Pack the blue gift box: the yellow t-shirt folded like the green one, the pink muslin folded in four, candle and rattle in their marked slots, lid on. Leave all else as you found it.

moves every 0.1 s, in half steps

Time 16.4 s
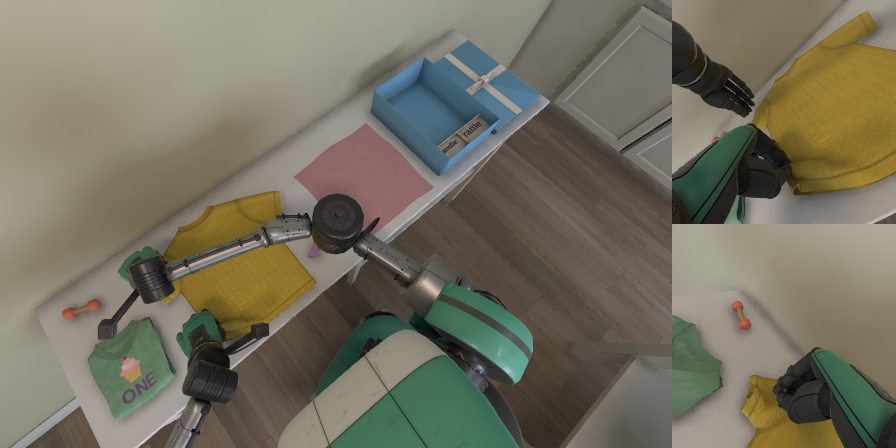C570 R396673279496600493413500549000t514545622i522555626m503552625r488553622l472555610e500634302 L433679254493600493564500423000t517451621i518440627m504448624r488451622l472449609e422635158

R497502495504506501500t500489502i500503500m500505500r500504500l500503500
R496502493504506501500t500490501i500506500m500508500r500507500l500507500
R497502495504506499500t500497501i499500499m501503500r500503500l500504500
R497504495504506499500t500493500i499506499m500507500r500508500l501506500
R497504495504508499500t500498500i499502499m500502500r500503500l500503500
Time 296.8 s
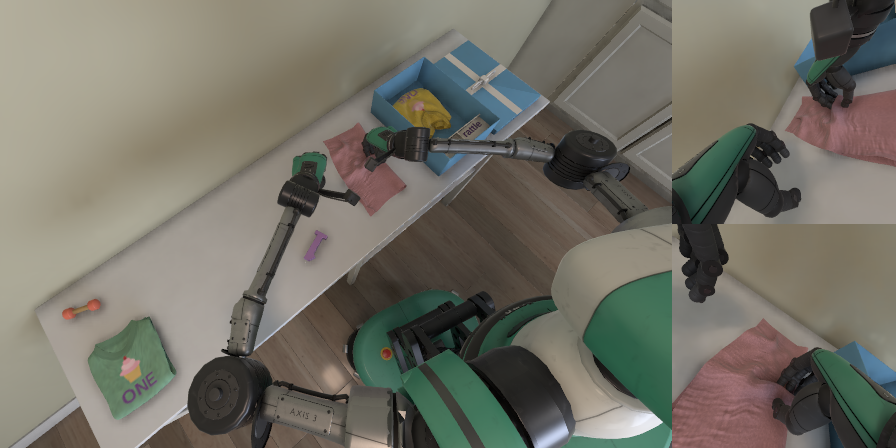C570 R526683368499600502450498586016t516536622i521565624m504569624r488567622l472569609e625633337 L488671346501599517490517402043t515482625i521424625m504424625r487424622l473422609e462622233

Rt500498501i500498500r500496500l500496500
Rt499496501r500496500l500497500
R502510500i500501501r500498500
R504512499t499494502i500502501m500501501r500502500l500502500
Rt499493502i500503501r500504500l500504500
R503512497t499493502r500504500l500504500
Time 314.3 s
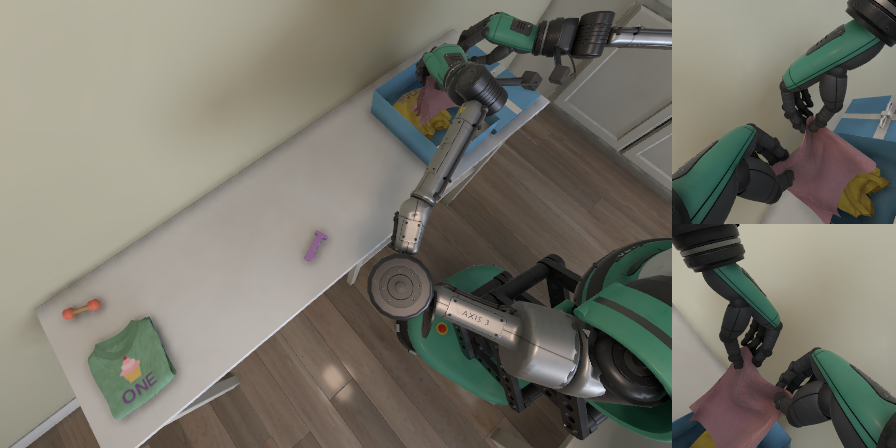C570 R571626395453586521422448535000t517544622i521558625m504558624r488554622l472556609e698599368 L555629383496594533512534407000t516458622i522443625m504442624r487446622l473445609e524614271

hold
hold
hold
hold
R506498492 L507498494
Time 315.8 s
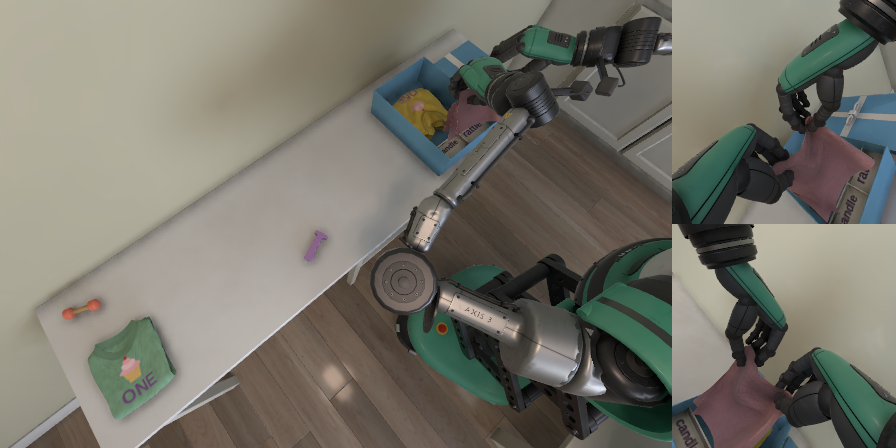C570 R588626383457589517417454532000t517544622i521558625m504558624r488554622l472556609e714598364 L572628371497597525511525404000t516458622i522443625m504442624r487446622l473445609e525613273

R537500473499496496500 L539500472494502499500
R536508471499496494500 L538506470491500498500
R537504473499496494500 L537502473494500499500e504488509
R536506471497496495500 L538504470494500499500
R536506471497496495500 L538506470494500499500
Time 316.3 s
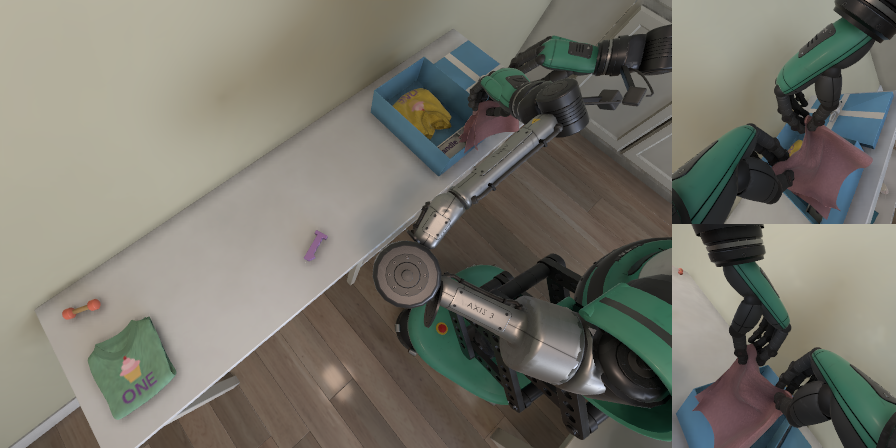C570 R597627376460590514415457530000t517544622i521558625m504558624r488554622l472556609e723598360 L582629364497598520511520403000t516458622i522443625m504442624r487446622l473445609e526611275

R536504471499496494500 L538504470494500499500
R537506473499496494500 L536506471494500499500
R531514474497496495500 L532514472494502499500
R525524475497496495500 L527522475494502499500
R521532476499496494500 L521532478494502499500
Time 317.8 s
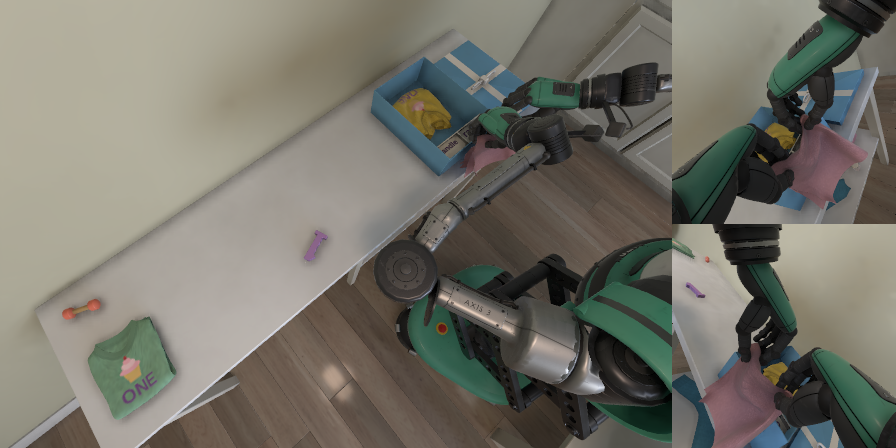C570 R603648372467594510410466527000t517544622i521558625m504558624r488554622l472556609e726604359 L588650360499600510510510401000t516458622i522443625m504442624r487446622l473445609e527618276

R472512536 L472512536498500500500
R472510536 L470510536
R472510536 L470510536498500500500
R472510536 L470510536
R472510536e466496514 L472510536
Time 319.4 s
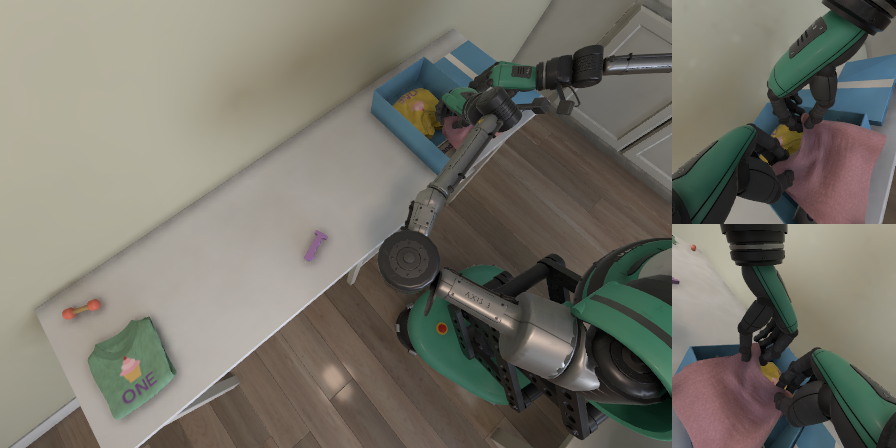C570 R589654389467594510410466527000t517544622i521558625m504558624r488554622l472556609e710604366 L574655377499600506509506401000t516458622i522443625m504442624r487446622l473445609e529620280

R495502505 L497502505
R490504511 L492504510
R484508518 L485508516
R480508521 L480510521498500500500
R479510524500500498500 L479510524
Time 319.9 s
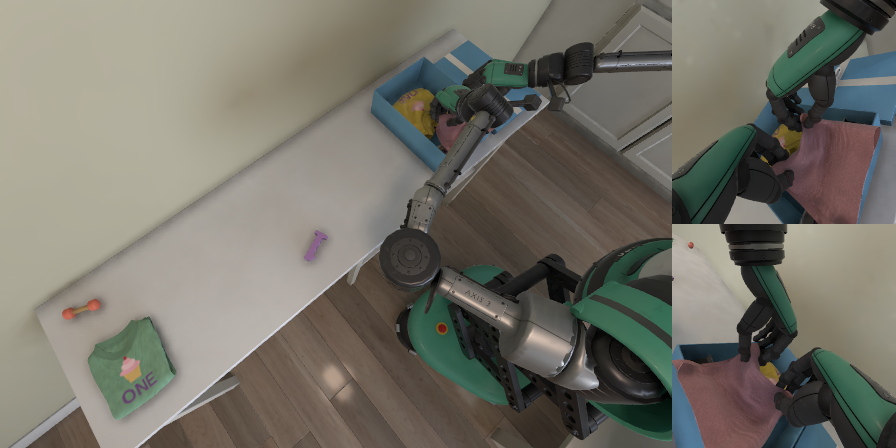C570 R586655393467594509410466527000t517544622i521558625m504558624r488554622l472556609e707605367 L570657381499600505509506401000t516458622i522443625m504442624r487446622l473445609e529620281

R479510524 L479510524
R481510523 L479510522
R481508523 L481510523498500499500
R479508524 L481510523
R479510524 L481512523
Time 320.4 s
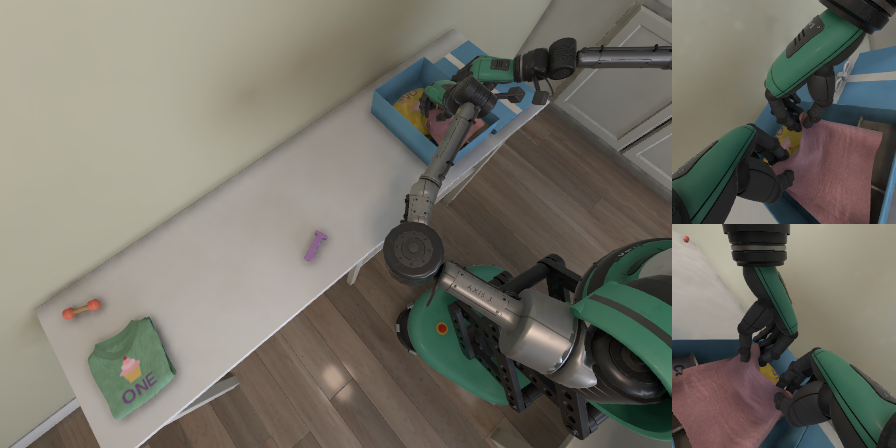C570 R581658399468594509410467527000t517544622i521558625m504558624r488554622l472556609e700606369 L565660386500600504509504401000t516458622i522443625m504442624r487446622l473445609e531621284

R479512524500500498500 L479512524498500500500
R481512523 L481512523
R481512523e470506503 L481510523498500500500
R481512523502498500500e473504500 L481510523498500500500
R481510525501498498500 L481510523498502500500
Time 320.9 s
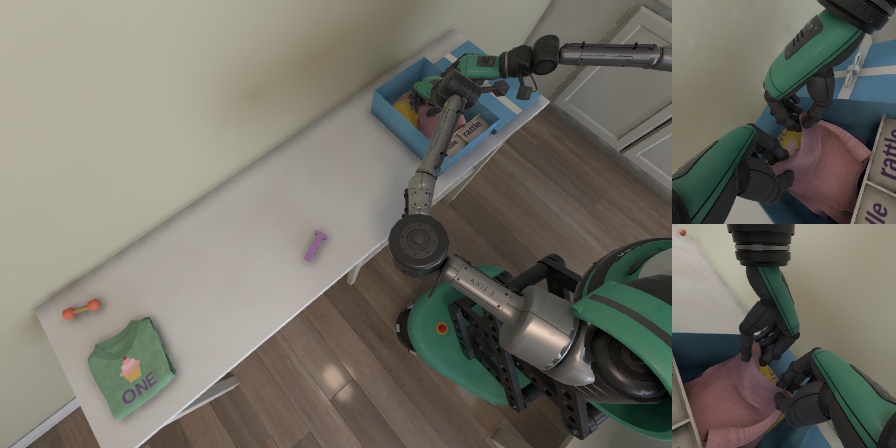C570 R575661405469595509409468526000t517544622i521558625m504558624r488554622l472556609e692608370 L560663392500600502509502400000t516458622i522443625m504442624r487446622l473445609e534622287

R481510523 L481510523
R481514523 L481514523498502500500
R481514523500500500500 L479512524
R483514523500500498500 L481512523
R483514523 L481512523
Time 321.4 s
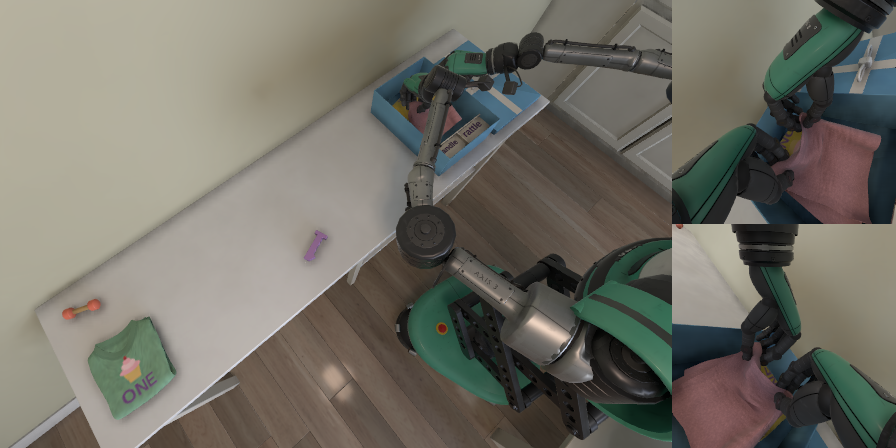C570 R571665411471595508408470526000t517544622i521558625m504558624r488554622l472556609e684612369 L555666398500600500508500400000t516458622i522443625m504442624r487446622l473445609e538622291

R483514523500500498500 L483512523500500500500
R480516521500500498500 L482514521
R480516521499500496500 L482516521
R482514521 L482514521
R486512518 L486510518
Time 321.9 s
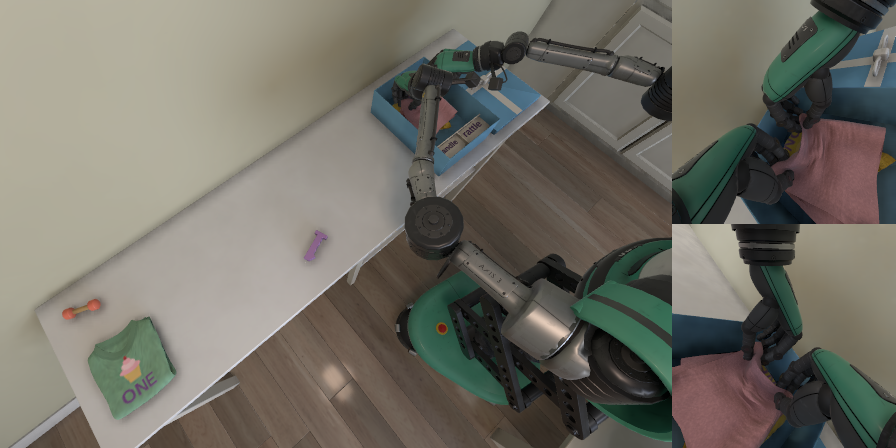C570 R566669416473596507408472526000t517544622i521558625m504558624r488554622l472556609e675617368 L551670404500600500508500400000t516458622i522443625m504442624r487446622l473445609e542623296

R491508513 L490506511
L495504505
R499500502
R500500500
hold
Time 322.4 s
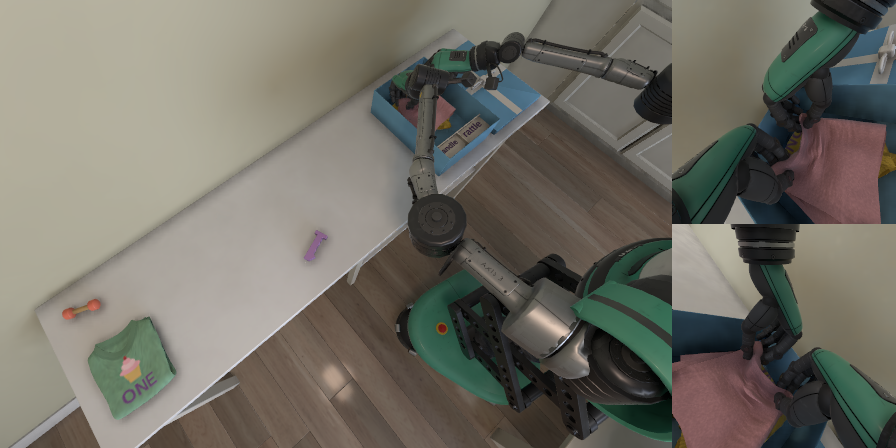C570 R565670417473596507408472526000t517544622i521558625m504558624r488554622l472556609e672619367 L550671405500600500508500400000t516458622i522443625m504442624r487446622l473445609e544624297

hold
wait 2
L500498498
R500498500500500498500
hold
hold
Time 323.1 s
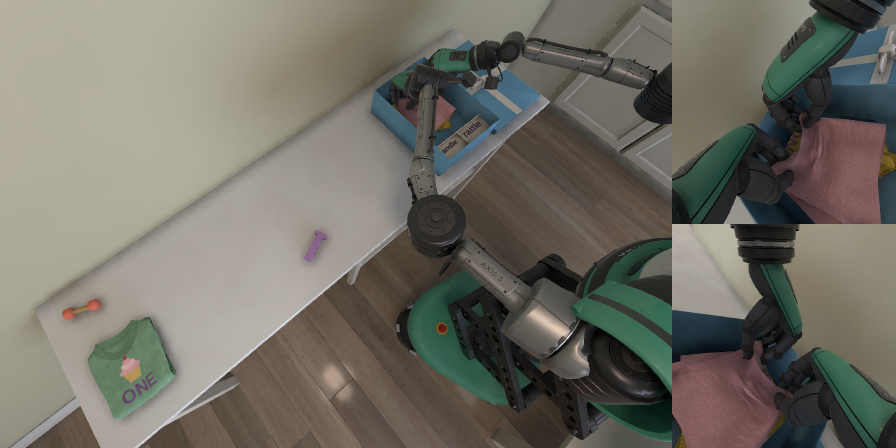C570 R565670417474596507407473526000t517544622i521558625m504558624r488554622l472556609e672618367 L550671405500600500508500400000t516458622i522443625m504442624r487446622l473445609e543624297

R502500500
hold
R500500500500500502500 L500498500
R500498500 L500498500504498499500
R498498500503502503500t500505498i500493498 L499498502508498500500t500493498
R498496500503504505500t499504499i500494499m500499500 L498498500511498502500t499498500i499504499m500501500r500498500l500498500e485500487
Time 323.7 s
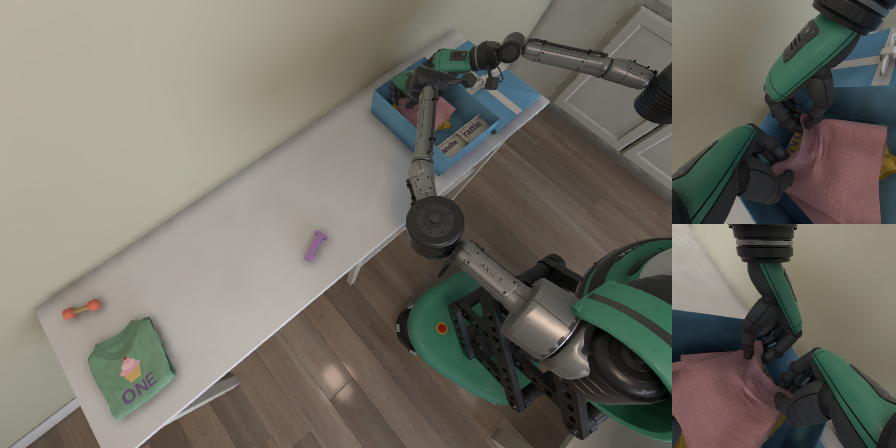C570 R565670418473596507408472526000t517544622i521558625m504558624r488554622l472556609e673619367 L550670405500600502508502400000t516458622i522443625m504443624r487446622l473445609e543624296

R498496500501506506500t499503500i500495499 L498498500511498502500t499507502i499498500m500497501r500493500l500494500
R499496502501506506500t499498500i500498499m500501500r500503500l500503500 L500496502511498502500t499509502i500496500m500496501r500492499l500494500
R499496502501504506500t498490502i500504500m500505501r500508500l501507500 L499496502512498499500t499512501i500493500m500494500r500492500l500493500
R498496500501504506500t499487502i500506500m500506501r500508500l500508500 L500498502512498499500r500495500l500494500
R498496500501504506500t499489502r500507500l500507500 L498498500513498501500t500505500m500497500r500496500l500495500
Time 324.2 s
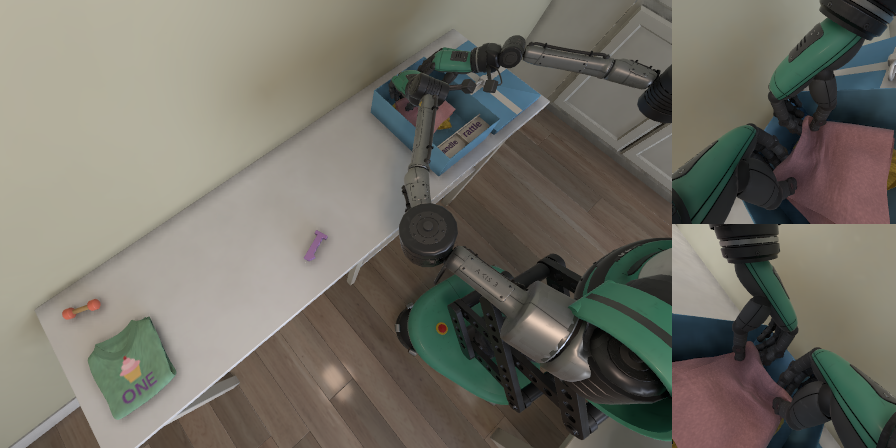C570 R564669418468594511411466530012t515535624i521561625m504562625r488561622l473562609e675618368 L549670406499599513510513401018t515470624i521437625m504437625r487437622l473436609e539625292

R498496500504504507500t500493500i500505500m500504500r500506500l500506500 L500498502513498501500t500503500i500497500m500497500r500497500l500495500
R499498502504506507500t500496500i500504500m500503500l500505500e507488502 L498498500515496503500t500504500i500496500m500496500r500496500l500495500
R498498500504506507500t500496500i500504500m500503500r500504500l500504500 L498496500517496502500
R499498502504508507500t500496500i500504500m500504500r500504500l500504500 L500496498519498502500t500504500i500497500m500496500r500496500l500497500
R499500502504506507500 L500496498519498502500
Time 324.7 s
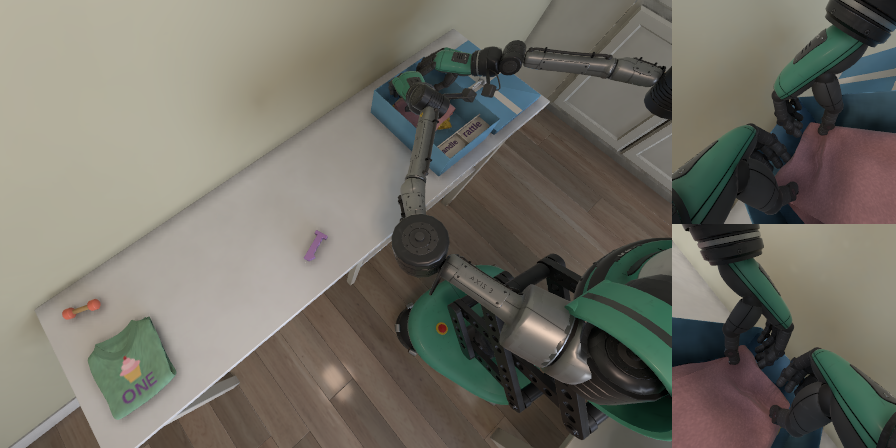C570 R563668419463592515415460533027t515526624i521568625m504568625r488568622l472570609e676616368 L549669407497597526512526404028t515475624i521432625m504432625r487431622l473429609e537628288

R499498502504506509500t500496500i500504500m500504500r500504500l500504500 L500498500519498504500t500503500i500497500m500497500r500497500l499497500
R500498502504506509500 L500498500519498504500r500498500
R500498500502506508500t500497500m500502500e506498501 L500498500517498502500t500503500i500497500m500498500r500498500l500497500
R498498500501504506500r500501500l500501500 L500496498513498501500
R500500498501502504500m500501500 L500496498508498500500
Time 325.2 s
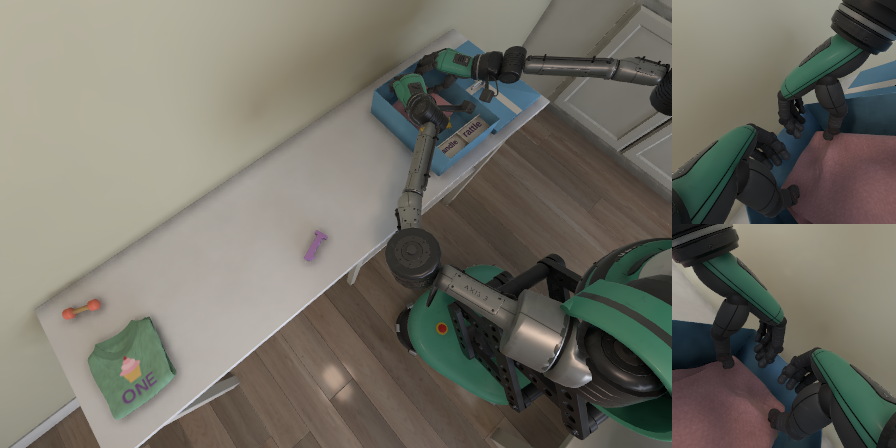C570 R563668419458589519419454536035t515522624i521572625m504572625r488572622l472574609e677615369 L549668408494591540513540409035t515478624i521428625m504428625r487428622l473425609e535632284

hold
R500500500 L500500500
hold
hold
R503486495499500496500t500499500i500501500r500501500l500501500 L501486498m500499500r500499500
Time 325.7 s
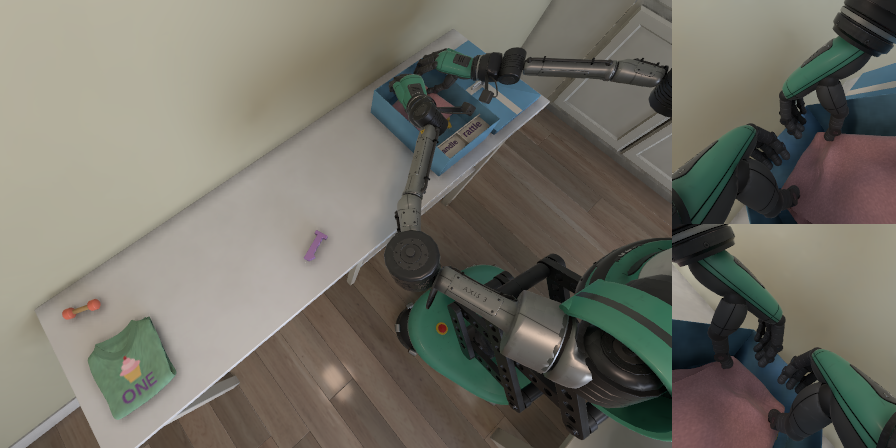C570 R563668420457588520420453536036t515521624i521572625m504572625r488573622l472574609e678616369 L549669407494591541514542410036t515479624i521428625m504428625r487427622l473425609e535633283

R506472492496500493500t500498500i500502500m500501500r500502500l500502500 L501472496498500500500t500501500i500499500m500498500r500498500l500499500e492478500
R512454491493502487500 L502452491496500501500
R518446488492502485500t500498500i500502500m500502500r500502500l500502500e511454503 L502446489494500499500t500502500i500498500m501498500r500498500l500498500
R520444483492502485500e517454502 L496446484494500499500
R526452481492502485500t500497500i500503500m500503500r500502500l500503500e520454499 L489452482494500499500t500503500i500497500m500497500r500497500l500497500
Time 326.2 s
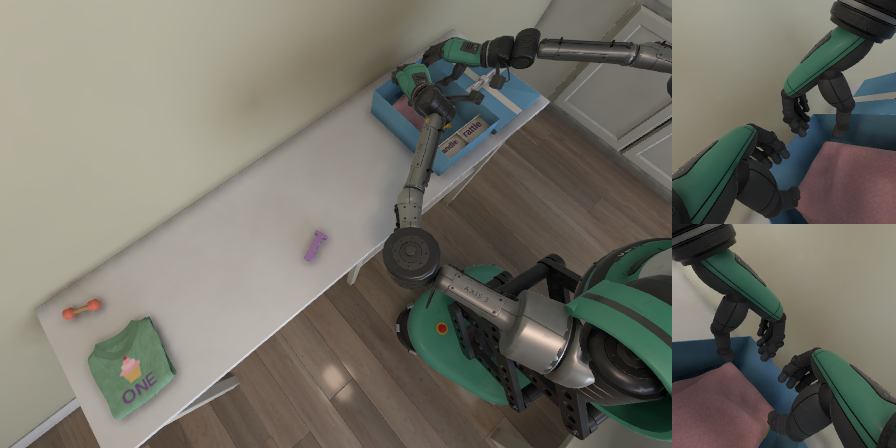C570 R566658417466593516416463539040t515519624i521574625m504574625r488575622l472577609e680607369 L549658405494592538514539409040t515480624i521426625m504425625r487425622l473423609e532627283

R538462478493504487500r500502500e533462500 L479464474494500499500
R547472474493506489500m500502500r500502500l500502500 L472474468494500499500t501503500i500497500m500498500r500497500l500497500
R553484471493506489500t500498500i500502500m500502500r500503500l500502500 L467484465494500499500t501503500m500498500
R551480473496506491500t500497500i500502500m500503500l500502500 L467478467494502499500t500503500i500497500m500498500r500498500l500497500
R551482473496506491500t500497500i499503500m500503500r500503500l500503500 L467482465493500498500t500503500m500497500r500498500
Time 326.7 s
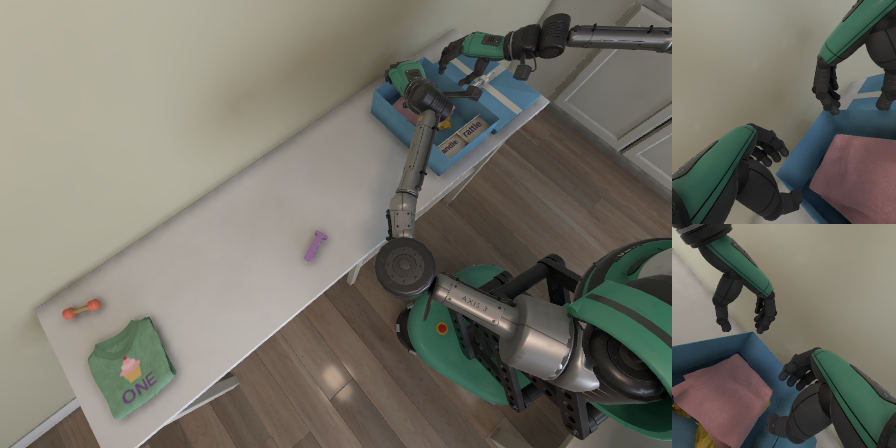C570 R578652411476596512415473545047t514516624i522578625m504578626r487579622l472581609e691599369 L542652398495594533514534407048t515485624i521422625m504422625r487421622l473419609e528622277

R553482471494506491500 L466482463493500498500i500497500r500497500l500497500
R553482471494508491500t501497500i500503500m500503500r500503500l500503500 L466482463494500499500t500503500i500497500m500497500r500497500l500497500
R551480473494508491500m500502500e543476490 L465480465494500499500
R551482473493506489500t500496500i500503500m500503500r500503500l500503500 L465480465494500499500t500503500i500497500m500497500r500497500l500498500
R549482474493506489500t500498500 L467482467494500499500l500498500
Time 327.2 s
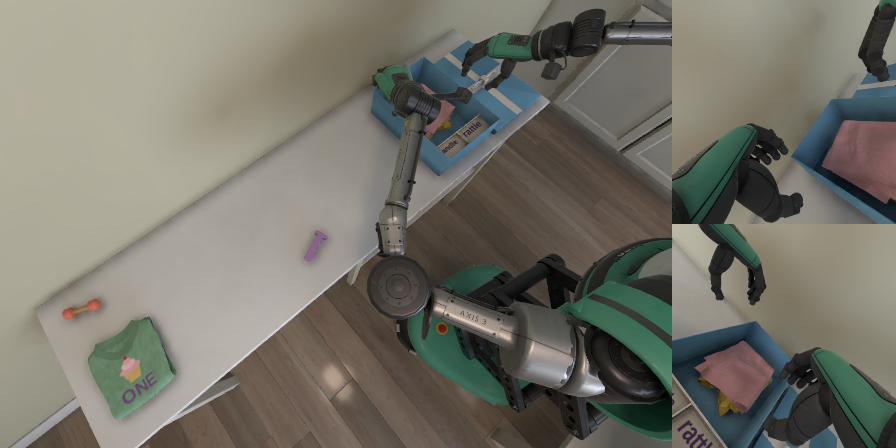C570 R592647404484598509416481551055t515512624i521582625m504582626r487583622l472585609e702594367 L533647388496596528514529405056t515488624i521418625m504418625r487417622l473415609e524619269

R542486477t500498500i500503500m500502500r500502500l500502500 L474486471t500502500i500498500m500498500
R529488485497504495500 L483490480496500499500
R515494492t500499500i500501500 L489496490
hold
R500500500
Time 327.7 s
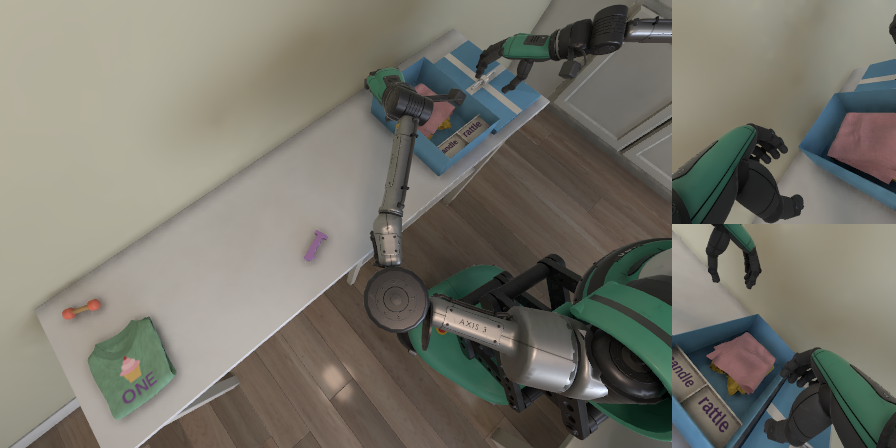C570 R598645400488599507417486554059t515510624i521584625m504584626r487584622l472587609e707593365 L529645384496597526514526404059t515490624i521416625m504416625r487416622l473413609e522618266

hold
hold
R513500493t500498500i500501500m500502500r500502500l500501500 L487500491t500502500i500499500m500498500r500498500l500498500e495490489
R525502486500502498500i500502500l500502500 L471504482498500500500i500498500e493490481
R539504476497504497500t500496500i500504500m500504500r500504500l501501500 L452508471t500504500i500496500m500496500r500496500l500497499
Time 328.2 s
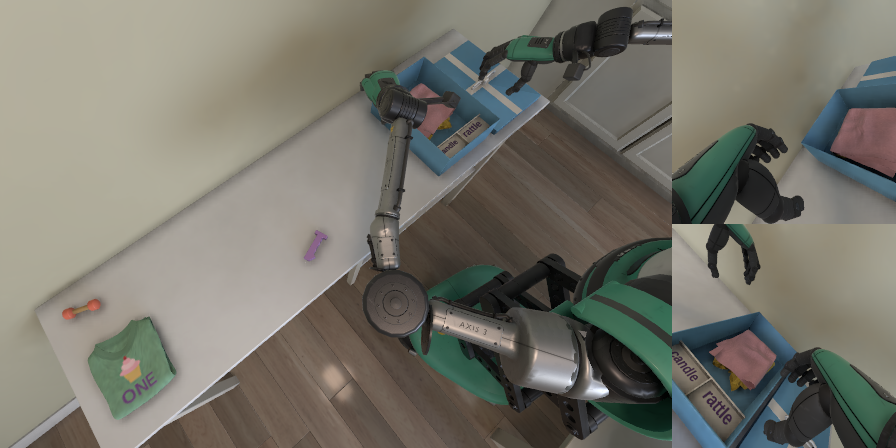C570 R601645398489599507417487554062t515508624i521586625m504586625r487586622l472589609e710593365 L526646382496597525514525404062t515492624i521414625m504414625r487414622l473411609e522617264

R546506470497506495500t500498500i500502500m500502500r500502500l501501500 L443512462496500499500t500502500i500498500m500498500r501498500l500499500
R552510467496506493500t500495500i500504500m500505500r500505500l500504499 L436514458496500499500t500505500i500496500m500496500r501495500l500497499
R552510467496506493500t500498500i500502500m500502500r500502500l500502499e543498481 L437512460496500499500t500502500i500499500m500499500r500498500l500499500
R552508467495506495500t500495500i500505500m500505500r500505500l500505498 L435514460496500499500t500506500i500495500m500495500r500495500l500496498
R554508466495504495500t500498500i500502500m501502500r500502500l500502499 L435516460496500499500t500502500i500498500m500498500r500499500l499497499
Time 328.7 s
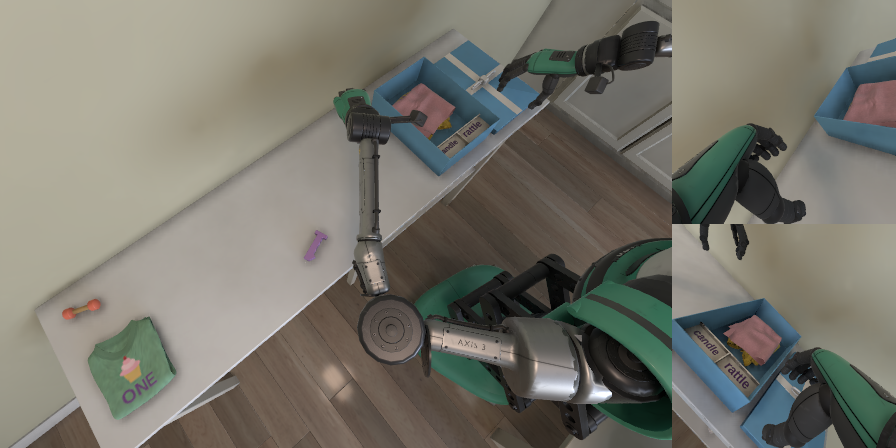C570 R615648390494600504420493559074t515503624i521591625m504591626r487592622l472593608e720593361 L510650371497598521514522403073t515498624i521409625m504409625r488408622l473409608e520618255

R554506466495504495500t500494500i500505500m501506500r500505500l500505498 L435512460t500506500i500494500m500494500r500494500l499494498
R554506466496506493500t500498500i500502500m500502500r500502500l500502500 L437512462496500501500t500501500i500498500m500498500r500498500l499497499e498494476
R552508467496506493500t500494500i500506500m500505500r500506500l500504498 L437514460496500499500t500506500i500494500m500494500r500494500l500494497e499492478
R550508469496504493500t500498500i500502500m500502500r500502500l500501499 L439514461496500499500t500502500i500498500m500498500r500498500l500497499
R541510476495504495500t500496500i500504500m500504500r500504500l500504498 L449516467496500499500t500505500i500496500m500495500r500496500l500495498
